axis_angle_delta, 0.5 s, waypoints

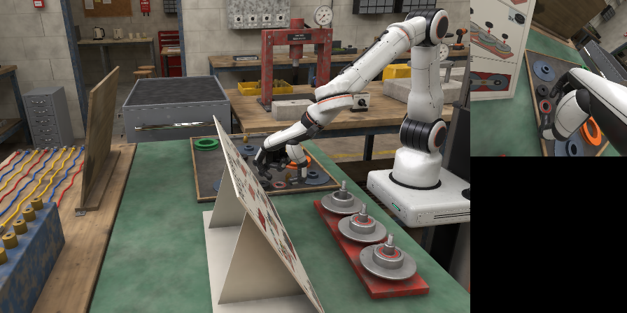R 597 152 28, -1 -1 -100, 79 -62 0, 29, tips 23 31 156, 23 102 157, 9 62 105, -14 57 93, -30 55 84. Base. Camera 854 1090 501, -12 -92 -37, -99 14 -3

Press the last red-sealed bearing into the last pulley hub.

position: 0.1 -0.2 -1.8; rotation: 0.01 -0.45 0.89 0.5; gripper: 2.0; thumb: 0.0 0.6 -0.2; index: 0.1 -0.6 -0.2; middle: 0.0 0.0 -0.2; ring: -0.1 0.0 -0.2; little: 0.0 0.1 -0.1
base: 0.0 0.0 0.0
